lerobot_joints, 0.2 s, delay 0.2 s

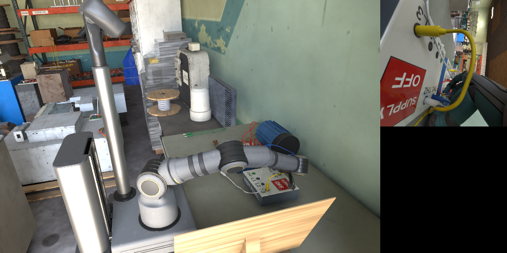R joints 24 66 38 64 29 61 -166, 606 146 88, 54 50 -67, -64 76 5, 19, tips 14 18 90, 14 61 91, 5 37 65. Torso joints 586. Base. Camera 35 -742 764, 19 89 -41, 97 -23 -6
{"j1.pos": 23.5, "j2.pos": 65.8, "j3.pos": 38.2, "j4.pos": 64.2, "j5.pos": 29.2, "j6.pos": 61.3, "j7.pos": -166.1, "grip.pos": 23, "thumb_x.pos": 14.2, "thumb_y.pos": 17.6, "thumb_z.pos": 90.2, "index_x.pos": 13.8, "index_y.pos": 61.0, "index_z.pos": 91.4, "middle_x.pos": 5.4, "middle_y.pos": 37.1, "middle_z.pos": 64.8, "t1.pos": 585.9, "forward.pos": 0.0, "left.pos": 0.0, "turn_left.pos": 0.0}

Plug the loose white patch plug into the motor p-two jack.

{"j1.pos": 25.2, "j2.pos": 42.1, "j3.pos": 37.3, "j4.pos": 83.6, "j5.pos": 33.7, "j6.pos": 51.2, "j7.pos": -143.1, "grip.pos": 23, "thumb_x.pos": 14.4, "thumb_y.pos": 17.2, "thumb_z.pos": 90.6, "index_x.pos": 13.7, "index_y.pos": 61.3, "index_z.pos": 91.3, "middle_x.pos": 5.4, "middle_y.pos": 37.0, "middle_z.pos": 63.5, "t1.pos": 586.0, "forward.pos": 0.0, "left.pos": 0.0, "turn_left.pos": 0.0}
